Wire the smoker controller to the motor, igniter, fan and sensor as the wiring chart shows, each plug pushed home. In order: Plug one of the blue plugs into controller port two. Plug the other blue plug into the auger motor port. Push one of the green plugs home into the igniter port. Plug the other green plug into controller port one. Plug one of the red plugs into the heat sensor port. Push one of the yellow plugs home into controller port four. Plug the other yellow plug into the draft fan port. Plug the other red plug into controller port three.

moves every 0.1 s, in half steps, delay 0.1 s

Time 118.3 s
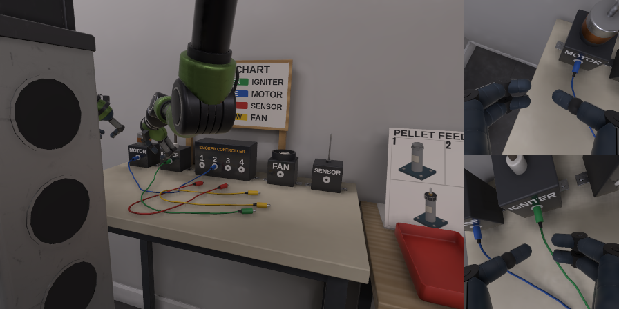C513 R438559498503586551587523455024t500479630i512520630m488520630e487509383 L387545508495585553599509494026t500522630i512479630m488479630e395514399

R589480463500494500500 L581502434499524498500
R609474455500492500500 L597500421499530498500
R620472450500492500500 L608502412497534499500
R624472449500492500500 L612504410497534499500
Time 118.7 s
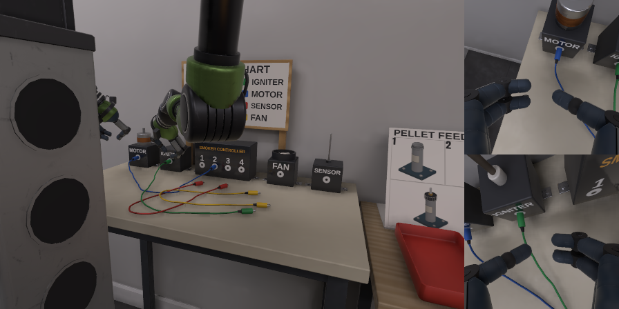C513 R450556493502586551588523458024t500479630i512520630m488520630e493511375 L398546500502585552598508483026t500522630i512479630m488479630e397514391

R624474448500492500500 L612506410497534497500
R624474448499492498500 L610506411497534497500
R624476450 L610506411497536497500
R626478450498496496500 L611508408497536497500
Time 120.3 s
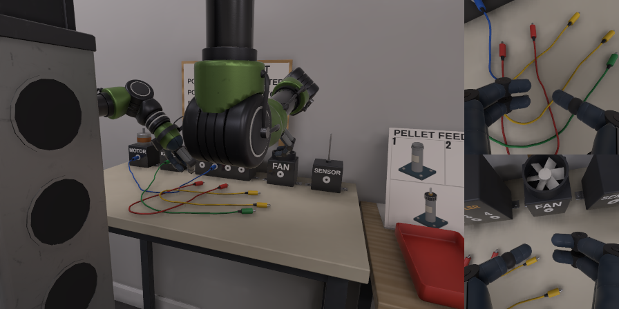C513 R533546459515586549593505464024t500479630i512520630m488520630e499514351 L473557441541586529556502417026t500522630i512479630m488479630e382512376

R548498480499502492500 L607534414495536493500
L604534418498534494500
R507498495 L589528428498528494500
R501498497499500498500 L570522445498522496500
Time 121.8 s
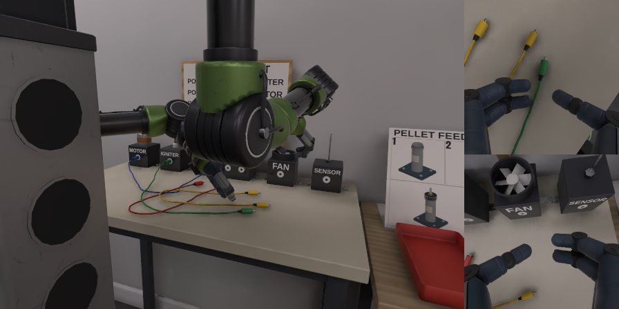C513 R543546455520585548593499463024t500479630i512520630m488520630e500514352 L501566420551585513529497404026t500522630i512479630m488479630e391514389

L497500499
hold
hold
L506504500499502509500
L514508503497502519500
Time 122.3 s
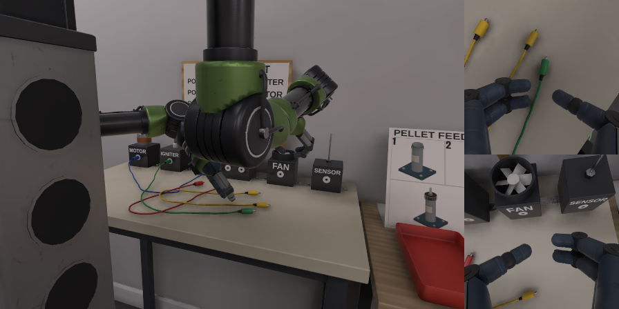C513 R543546455520585548593499463024t500479630i512520630m488520630e500514352 L501567420551585513529497404026t500522630i512479630m488479630e391514389

L523510503494504528500
L526512504492504534500
L529514503494504537500
L529514503492504538500
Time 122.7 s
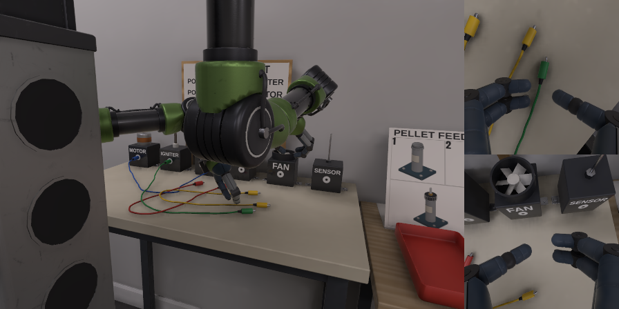C513 R543546455520585548593499463024t500479630i512520630m488520630e500514352 L504569420538592509527498404026t500522630i512479630m488479630e399514393

L528516504494502537500
L526518504493502535500
L520526502494502528500
L516534502496502521500
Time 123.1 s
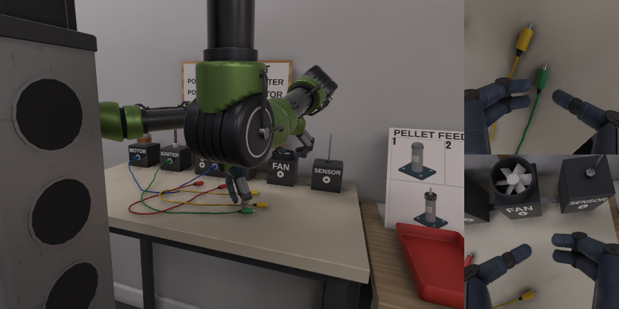C513 R543546455520585548593499463024t500479630i512520630m488520630e500514352 L509572421518598505526500403026t500522630i512479630m488479630e413512400

L507536501
L502532499
L497520499499500503500
hold
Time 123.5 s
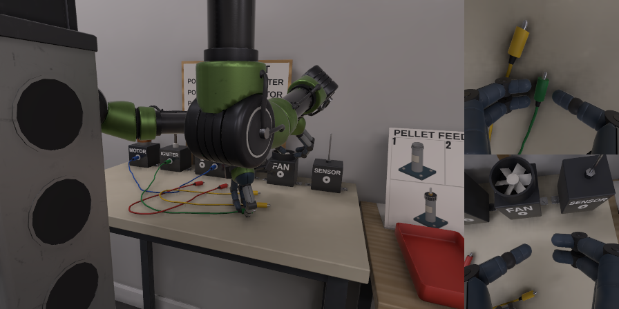C513 R543546455520585548593499463024t500479630i512520630m488520630e500514352 L510578421511599503525500403025t500521629i512479630m488479630e421511403

L497506499
Lt500501501
hold
Lm500500501
Lt500496501i500504501m500504501
L498504501502500499500
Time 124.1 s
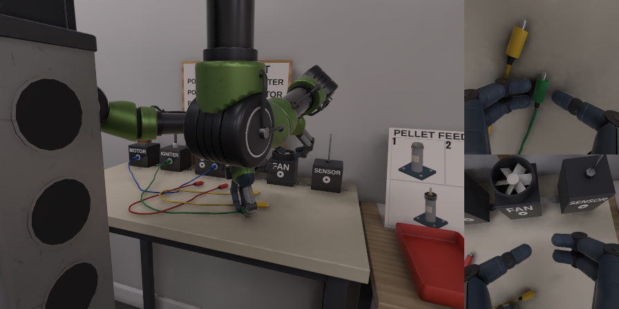C513 R543546455520585548593499463024t500479630i512520630m488520630e500514352 L510578421510599502525500403025t500521629i512479630m488480630e422510403

Li500505500m500505500
L496506500t500496501i500505500m500505501
Lt500496501i500505500m500505501
Lt500496501i500505500m500505500
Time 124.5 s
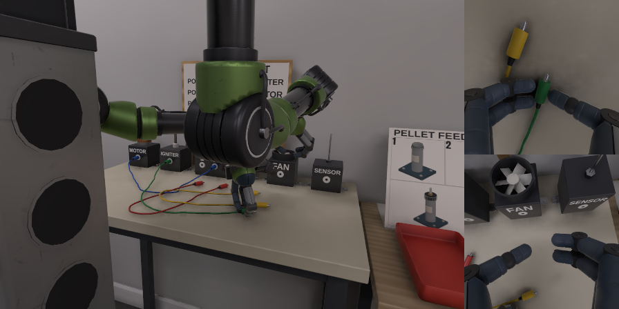C513 R543546455520585548593499463024t500479630i512520630m488520630e500514352 L510578421510599503525500403014t500516629i512485631m488485630e422510403

Lt500501501i500505500m500499500
Li500505500m500499500
L496506500t500496498i500503498m500503498
Lt500488494i500508495m500510496
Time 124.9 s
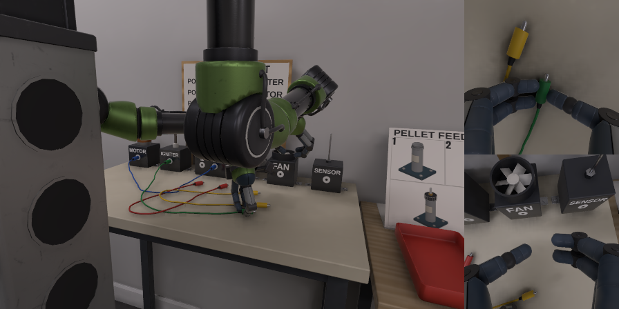C513 R543546455520585548593499463024t500479630i512520630m488520630e500514352 L510578421510599503525500403010t500515629i512489631m488486630e422510403

Lt500482487i500513491m500515492
Lt500481487i500514491m500516492
hold
Lt500484489i500515491
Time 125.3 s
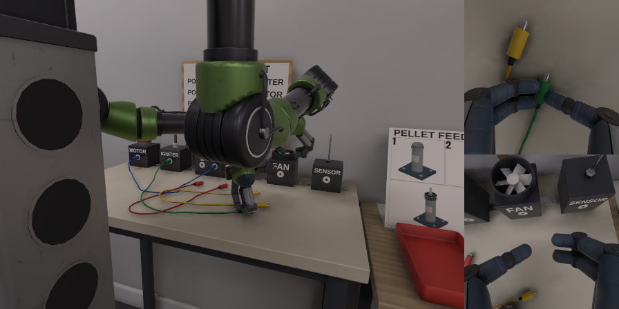C513 R543546455520585548593499463024t500479630i512520630m488520630e500514352 L510578422510599503525501403006t500511626i512489630m488488629e422510403

L497494497
L497482497
L496462500
L493438505501498497500t500486491i500512493m500513493
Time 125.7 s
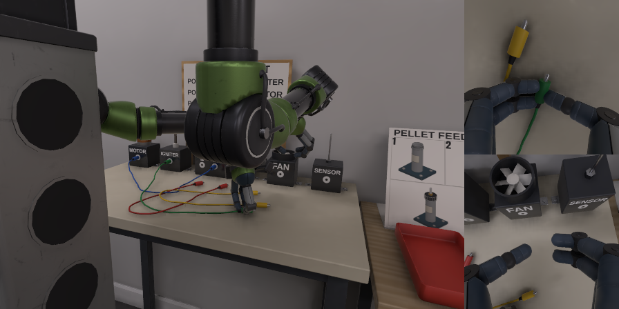C513 R543546455520585548593499463024t500479630i512520630m488520630e500514352 L510577421510599503525501403005t500511626i512489630m488488630e421510403

L484428520502490490500t500489493i500510494m500511494
L468428542504480483500
L453436563505470476500t500488493i500511494m500512494
L445442575508466473500t500486491i500513493m500513493
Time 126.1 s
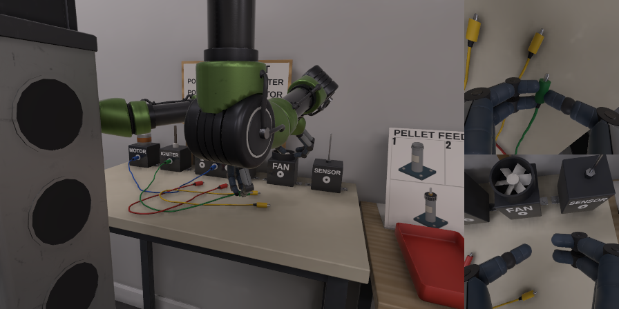C513 R543546455520585548593499463024t500479630i512520630m488520630e500514352 L507566426516599505532500405006t500511627i512489630m488488630e417512402

L442448580509462470500t500484489i500514491m500515491
L442452580509462470500t500483488i500515491m500516491
L441460583510460472500
L440466586509458475500
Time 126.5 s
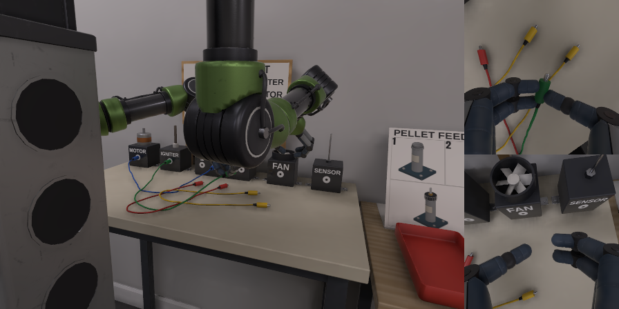C513 R543546455520585548593499463024t500479630i512520630m488520630e500514352 L498557439530594514551497414005t500511627i512489630m488488630e404514397

L439476588508456477500
L437486589507456480500
L438498591506454484500
L439508593506452489500
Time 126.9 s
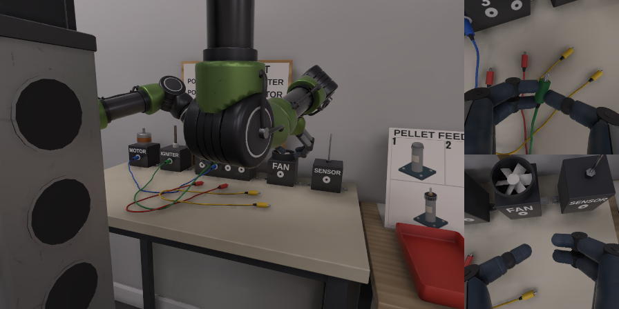C513 R543546455520585548593499463024t500479630i512520630m488520630e500514352 L489553455537589526570492429005t500511627i512489630m488488630e396514392

L437520593506450493500
L437530593503450497500
L439538593501450497500
L441542592500452500500
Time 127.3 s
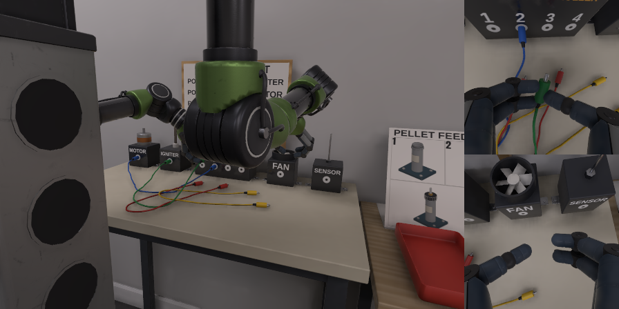C513 R543546455520585548593499463024t500479630i512520630m488520630e500514352 L478557471532587538587490451005t500511627i512489630m488488630e394514389

L448540582500456500500
L455532569500462500500
L469522545502474499500
L482512525
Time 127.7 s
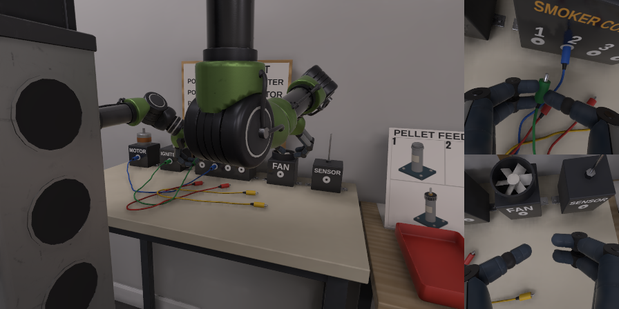C513 R543546455520585548593499463024t500479630i512520630m488520630e500514352 L470563484522587543596489474005t500511627i512489630m488488630e396514390

L492504508503494501500t500486491i500513492m500513492
L496500502t500489493i500511494m500511494
hold
hold
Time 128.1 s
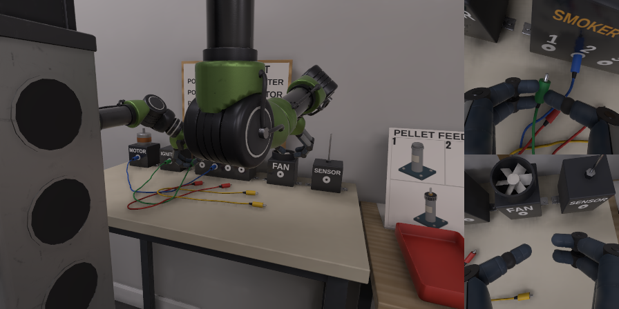C513 R543546455520585548593499463024t500479630i512520630m488520630e500514352 L468564487520587545597489478006t500511627i512489630m488488630e396514391

L502502504491498504500
L503506507483498505500
L505510513475498508500
L505512513472498510500
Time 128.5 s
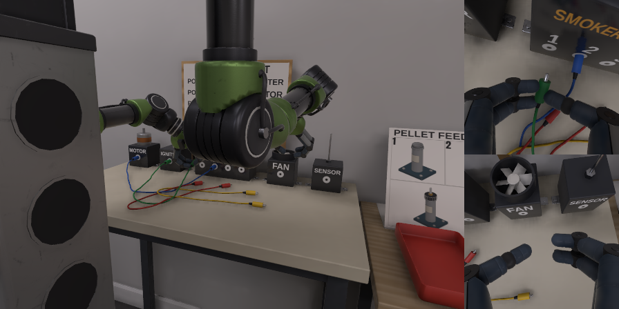C513 R543546455520585548593499463024t500479630i512520630m488520630e500514352 L469565487518590540597490479006t500511627i512489631m488488630e397514393

L506512515472498510500
L504512514470498510500
L504512514470498510500
L505510513472496510500
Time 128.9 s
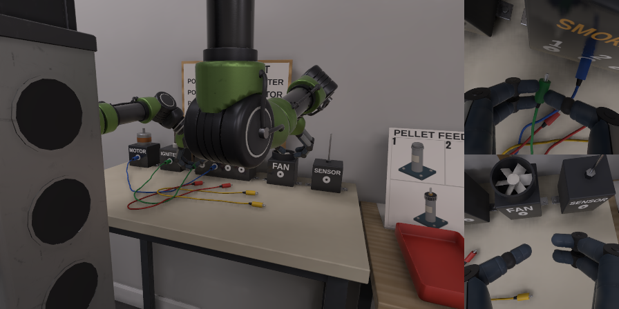C513 R543546455520585548593499463024t500479630i512520630m488520630e500514352 L469568489512596525598492482006t500511627i512489631m488488630e402514402

L506510515473496509500
L507510517475498508500
L506506519
L507502521491500504500
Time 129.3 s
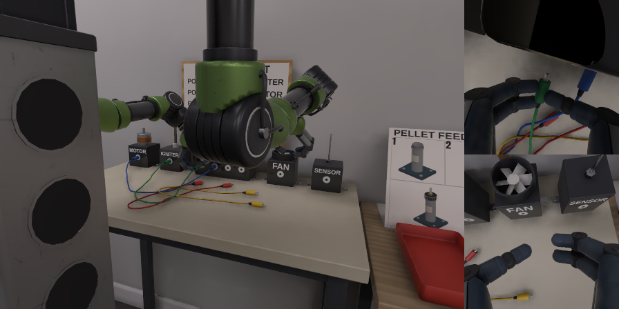C513 R543546455520585548593499463024t500479630i512520630m488520630e500514352 L470570492507599510599495484006t500511627i512489631m488488630e408512412

L507500521
L507498521498500501500
L507498521
L507496523
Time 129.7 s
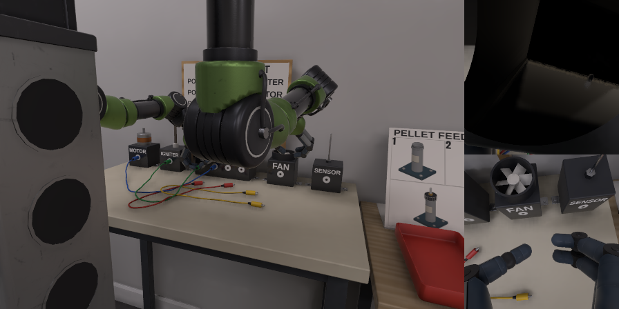C513 R543546455520585548593499463024t500479630i512520630m488520630e499514352 L472570495506600507599495484006t500511627i512489631m488488630e410510417

L507496523
L508496525t500487492i500512493m500513493
L507494523t500485490i500514492m500515492
L506494519t500483488i500515490m500517490
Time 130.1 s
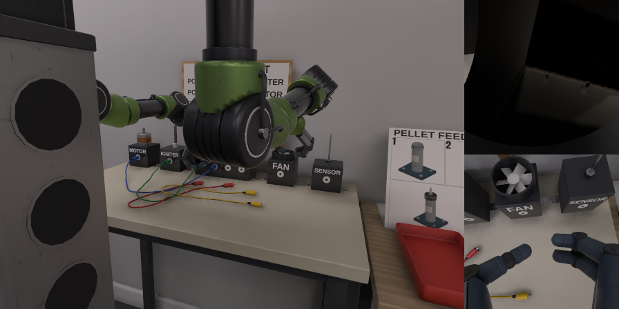C513 R543546455520585548593499463024t500479630i512520630m488520630e500514352 L472570498506600507599495484006t500511627i512489631m488487631e412509421

L502498506
L499500498
L498500494
L497500493
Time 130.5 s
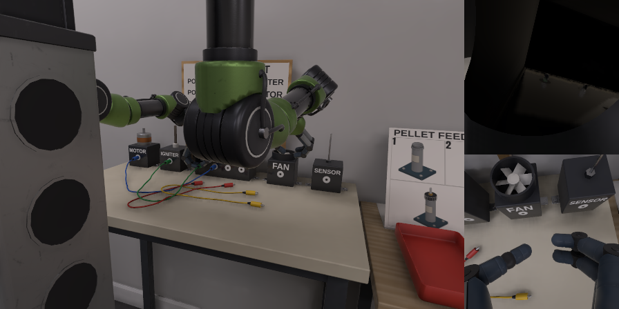C513 R543546455520585548593499463024t500479630i512520630m488520630e500514352 L473570498506600507599495484005t500510626i512489631m488488630e412508421

L497500493
L497500493t500485490i500514491m500515491
Lt500488493i500512493m500513493
R498498496 Lt500486491i500513492m500514492
Lt500484489i500515491m500516491
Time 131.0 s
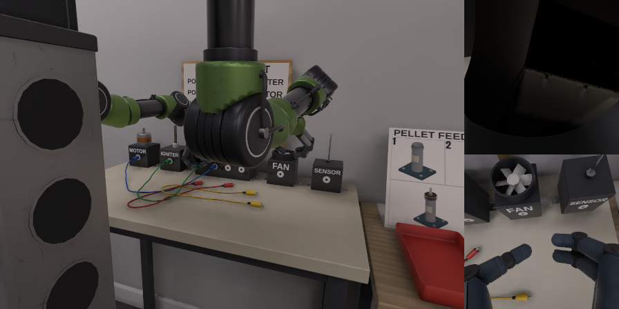C513 R543546456520585548593499463024t500479630i512520630m488520630e500514352 L473570498506600507599495484005t500511627i512489631m488488630e412509420

Lt500483488i500516490m500516490
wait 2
Lt500486490i500513492m500514492
Lt500495496i500505496m500506496
Lt500506501i500495499m500496499
Lt500510503i500491500m500492500
Lt500511503i500490500m500491500
Li500493501m500494501
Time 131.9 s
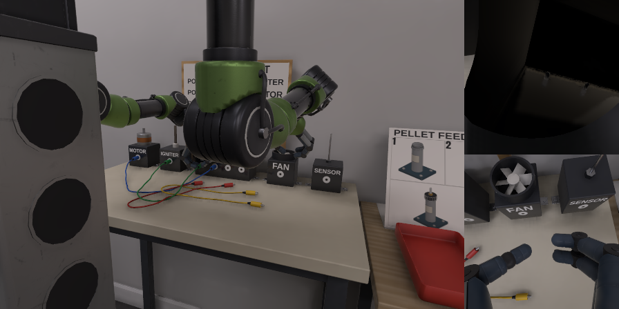C513 R543546455520585548593499463024t500479630i512520630m488520630e499514352 L472570497506600507599495484013t500515627i512486630m488485630e411509420

Lt500503501i500497501
Lm500500501
L497488493t500499500i500501500
L492466482m500501500
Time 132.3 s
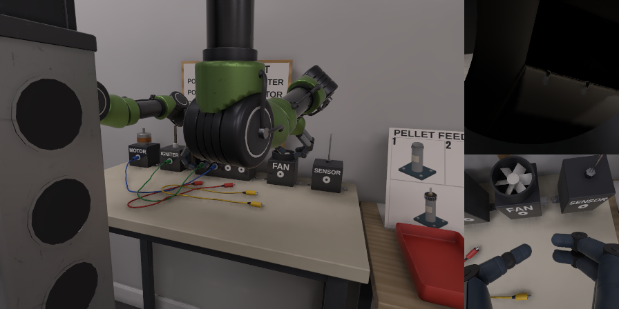C513 R543546455520585548593499463024t500479630i512520630m488520630e499514352 L472570497506600507599495484026t500522630i512479631m488479631e411509420

L488452470507500497500
L485448463517502493500
L484458461528502490500
L485470463536502487500
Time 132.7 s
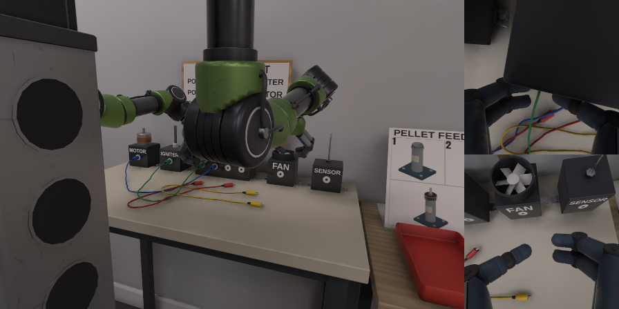C513 R543546455520585548593499463024t500479630i512520630m488520630e499514352 L471564494507599511599494484025t500522630i512480631m488480631e409511414

L486480467538502488500
L488486470540504488500
L489490474537504489500
L491494478530504490500
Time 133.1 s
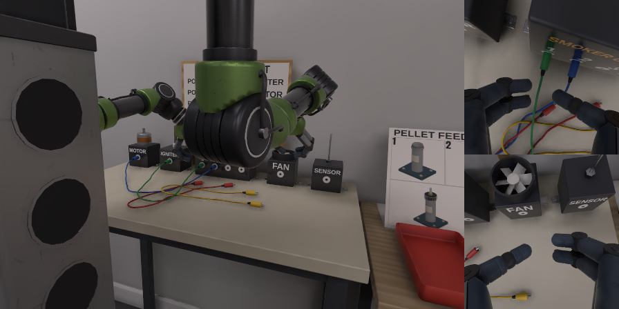C513 R543546455520585548593499463024t500479630i512520630m488520630e500514352 L469560489514594531598491481025t500522630i512480631m488480631e401514400

L491496484523502493500
L494496492
L498498494506500498500
L499498498
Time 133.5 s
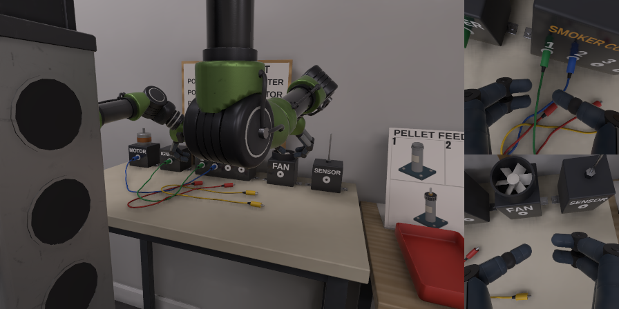C513 R543546455520585548593499463024t500479630i512520630m488520630e500514352 L468559486519588544597490478025t500521630i512480631m488480631e396514391

hold
hold
R481500501501508508500 L477484503503508501500
R462504503504516514500 L454468508506516504500
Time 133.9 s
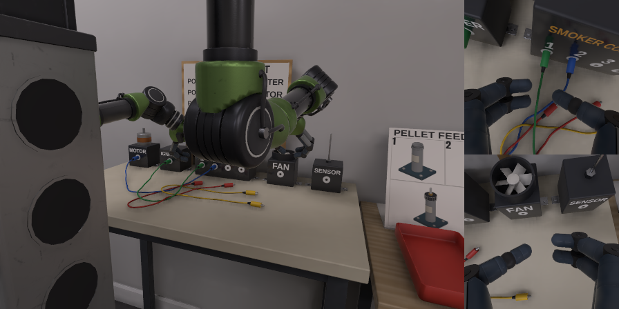C513 R543546455520585548593499463024t500479630i512520630m488520630e500514352 L468559486519587544597490478025t500522630i512480631m488480631e396514391

R441508505506526524500 L427450513509524505500
R427510507505530528500 L416442516509530507500
R420512510507534532500 L419446514509528507500
R418516510508534534500 L436454512509524505500
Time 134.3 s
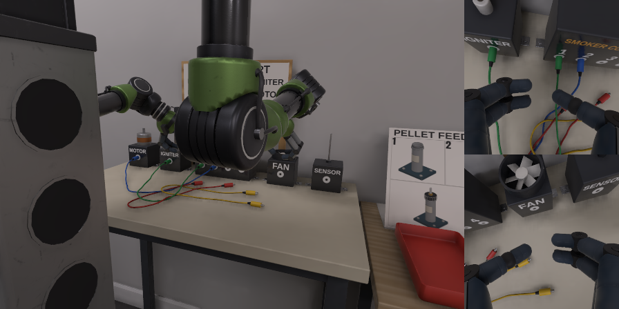C513 R534548457516586548586511450024t500479630i512520630m488520630e497514348 L457551489523586546593494464025t500521630i512480631m488480631e396514389

R418520510508536534500 L460472508
R417524509509536533500 L480484504
R417530509509536533500 L494494500501502502500
R417536509509536533500
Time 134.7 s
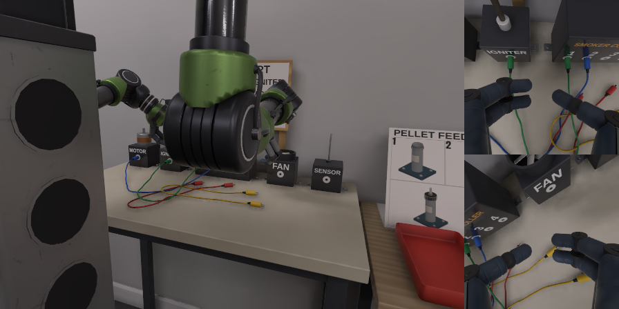C513 R520551459510587548570529434024t500479630i512520630m488520630e495513341 L450546490526585546590496457025t500521630i512480631m488480631e396514390

R417542509508536534500
R417546509508536534500 L499500498
R417548509508536534500
R421548509507534532500
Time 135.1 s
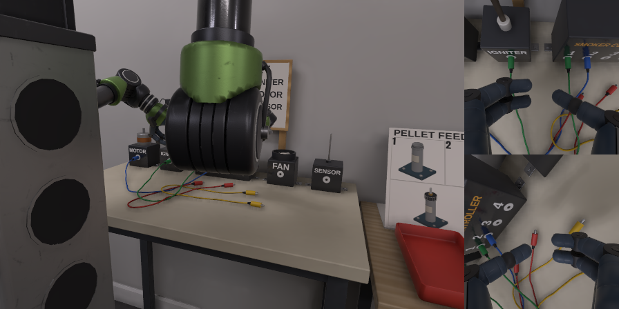C513 R506559461503586550548543423024t500479630i512520630m488520630e496512335 L450546490525585546590497456025t500521630i512480631m488480631e396514390

R431542507507530527500
R446532505507524521500
R467518503
R483508501
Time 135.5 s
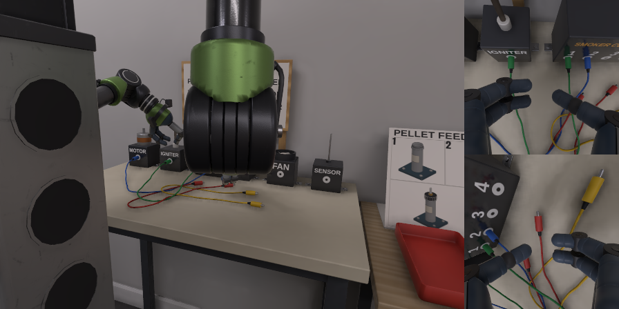C513 R495566462499585553527551418024t500479630i512520630m488520630e500512333 L450546490525585546590497456025t500521630i512480631m488480631e396514390

hold
R497500499501500502500
hold
hold
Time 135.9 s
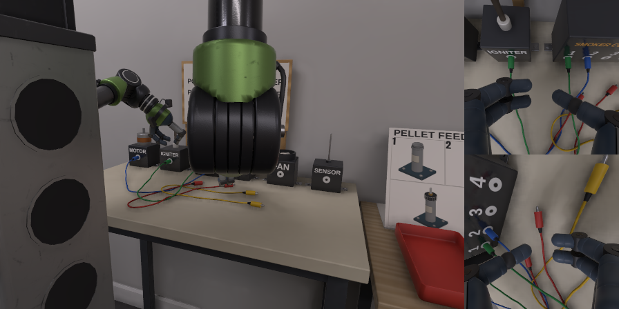C513 R494566462499584553525552418024t500479630i512520630m488520630e501512333 L450546490525585546590497456025t500521630i512480631m488480631e396514390

hold
L499498498
R500500500495500498500
R500504506486500497500
R504506514476498495500
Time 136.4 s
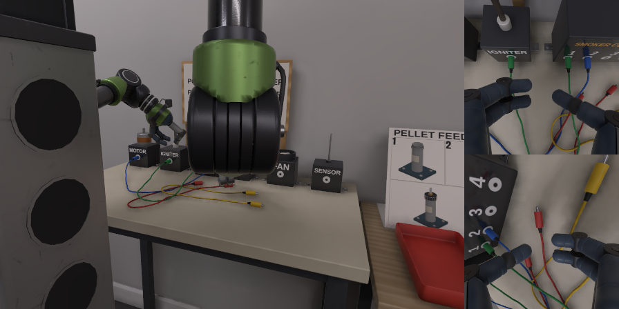C513 R494566462499585553525552418024t500479630i512520630m488520630e501512334 L450546490525585546590497456025t500521630i512480631m488480631e396514390

R506510519469498493500
R507512521466498490500
R507512521464498491500
R507510521463498489500
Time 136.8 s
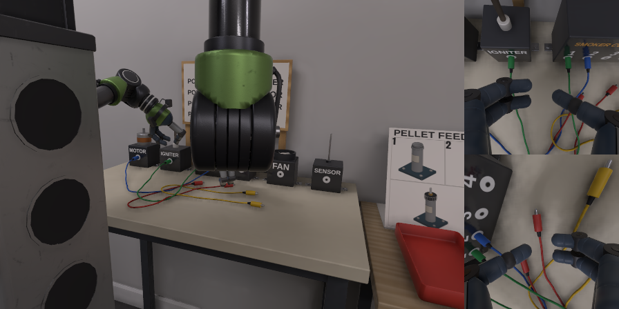C513 R494568465501592539528538412024t500479630i512520630m488520630e501513342 L450546490525585546590497456025t500521630i512480631m488480631e396514390

R508510520463498489500
R507512523464498491500
R507514521466498490500
R506520519469498493500
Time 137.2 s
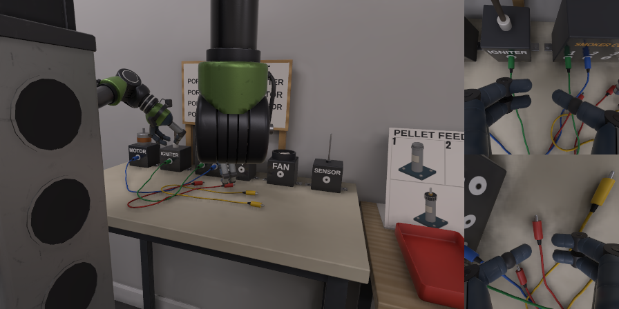C513 R496571468506598519531517406024t500479630i512520630m488520630e500514355 L450546490525585546590497456025t500521630i512480631m488480631e396514390

R505530513476498495500
R503536507483500496500
R501534502
R500524500
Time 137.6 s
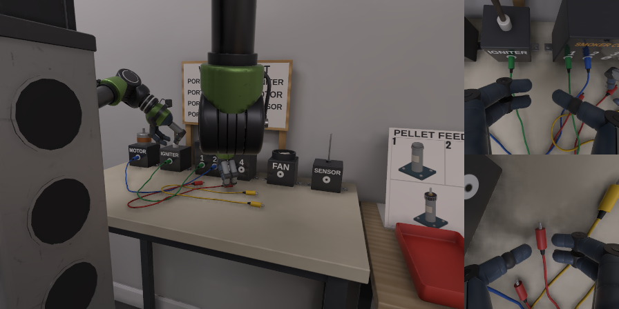C513 R497575471509599504532501405024t500479630i512520630m488520630e500513366 L450546490525585546590497456025t500521630i512480631m488480631e396514390

R499514498
hold
hold
Rt500499501
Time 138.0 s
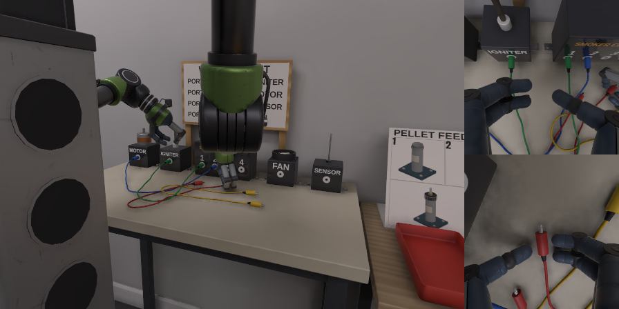C513 R497578471510599503531500405023t500480629i512520630m488520630e500513367 L450546490525585546590497456025t500521630i512480631m488480631e396514390

Rt500498501
Rt500503501i500496500m500496500
Rt500504501i500495500m500495500
hold
Rt500504500i500495500m500495500
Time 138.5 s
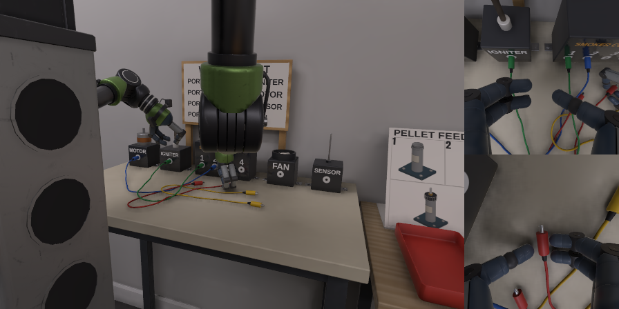C513 R497578471510599503531500405017t500483629i512517630m488517630e500513367 L450546490525585546590497456025t500521630i512480631m488480631e396514390

Rt500504500i500495500m500495500
Rt500504500i500495500
Rt500501501i500499500m500495500
Rt500499501m500500501
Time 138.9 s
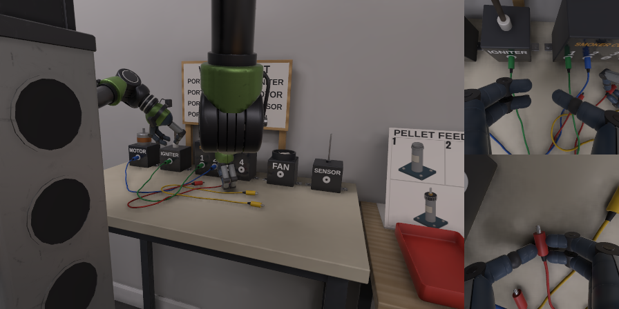C513 R497578471510599503531500405009t500487629i512513631m488512630e500513367 L450546490525585546590497456025t500521630i512480631m488480631e396514390

Rt500507496i500494496m500495497
Rt500514490i500488493m500490494
Rt500519486i500484491m500486491
Rm500486492
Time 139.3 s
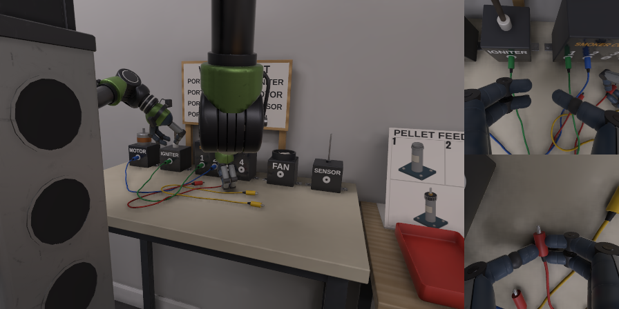C513 R497579471510599503531499405006t500489627i512512630m488511629e500513367 L450546490525585546590497456025t500521630i512480631m488480631e396514390

R501498497
R501488497
R501472497
R499448498i500484491
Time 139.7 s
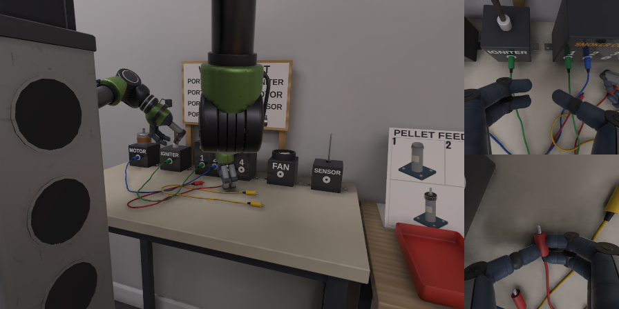C513 R497578471510599503531499405005t500490626i512512630m488511629e500513367 L450546490525585546590497456025t500521630i512480631m488480631e396514390

R499428498
R501406497
R507392497502498499500
R532400489511490495500
